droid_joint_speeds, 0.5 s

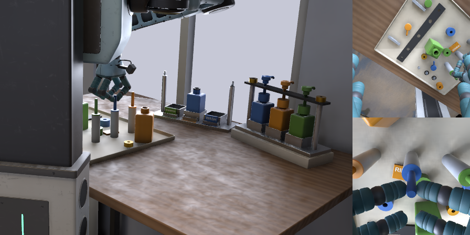R joints 90 26 -111 111 -99 70 119, 376 -52 106, 0 -1 -100, -85 53 0, 7, tips 19 -11 109, 19 12 109, -19 12 109, -19 -12 109. L joints 114 38 -96 95 -71 97 -33, 472 146 362, 0 0 -100, 0 -100 0, 112, tips 19 66 131, 19 -66 131, -19 -66 131, -19 66 131. Torso joints 755. Base. Camera -1013 -354 478, 96 7 -28, 9 -99 6

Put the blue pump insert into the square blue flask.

[0.00, 0.00, 0.00, 0.00, 0.00, 0.00, 0.00, 0.97, 0.000, 0.002, -0.003, 0.000, -0.002, -0.003, 0.000, -0.006, -0.004, 0.000, 0.006, -0.004, 0.00, 0.00, 0.00, 0.00, 0.00, 0.00, 0.00, 0.00, 0.000, 0.000, 0.000, 0.000, 0.000, 0.000, 0.000, 0.000, 0.000, 0.000, 0.000, 0.000, 0.000, 0.000, 0.000, 0.000]
